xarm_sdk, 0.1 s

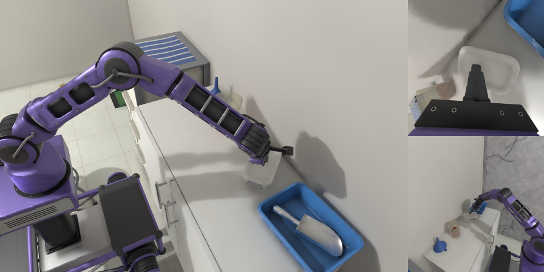R 674 -219 94, 49 27 -83, -58 -60 -55, 0. Camera 223 -680 799, 31 64 -70, 90 -44 1
arm.set_servo_cartesian([673.5, -218.6, 94.5, -146.6, -8.1, -49.4])
arm.set_gripper_position(0)

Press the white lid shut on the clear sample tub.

arm.set_servo_cartesian([674.5, -217.8, 93.6, -147.8, -8.9, -49.7])
arm.set_gripper_position(5)
